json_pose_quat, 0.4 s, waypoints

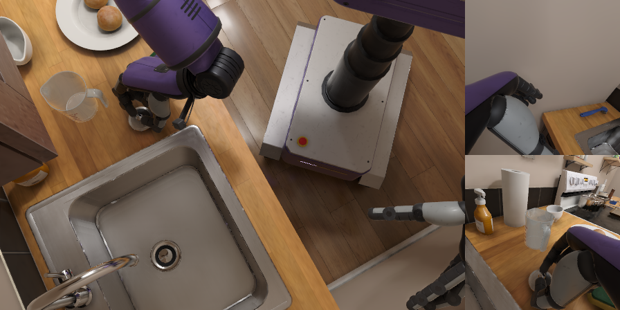R 536 -615 191, 38 -20 -90, -34 -94 6, 4, tips 29 60 195, 31 101 198, 11 79 109, -18 75 98, -39 74 89. L 712 67 354, 48 -63 -61, -79 -61 1, 168, tips 26 18 216, 37 -182 218, 7 -183 219, -22 -184 213, -49 -181 180. Camera 806 -279 1311, -21 -6 -98, -29 96 0
{"right": {"position": [0.536, -0.615, 0.191], "rotation": [0.068, 0.961, -0.164, 0.210], "gripper": 0.004, "thumb": [0.029, 0.060, 0.195], "index": [0.031, 0.101, 0.198], "middle": [0.011, 0.079, 0.109], "ring": [-0.018, 0.075, 0.098], "little": [-0.039, 0.074, 0.089]}, "left": {"position": [0.712, 0.067, 0.354], "rotation": [0.196, 0.807, -0.394, 0.394], "gripper": 0.168, "thumb": [0.026, 0.018, 0.216], "index": [0.037, -0.182, 0.218], "middle": [0.007, -0.183, 0.219], "ring": [-0.022, -0.184, 0.213], "little": [-0.049, -0.181, 0.180]}}

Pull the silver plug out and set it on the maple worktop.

{"right": {"position": [0.536, -0.616, 0.184], "rotation": [0.074, 0.961, -0.167, 0.206], "gripper": 0.000, "thumb": [0.030, 0.066, 0.193], "index": [0.032, 0.095, 0.195], "middle": [0.011, 0.078, 0.110], "ring": [-0.018, 0.075, 0.097], "little": [-0.038, 0.073, 0.089]}, "left": {"position": [0.712, 0.067, 0.353]}}
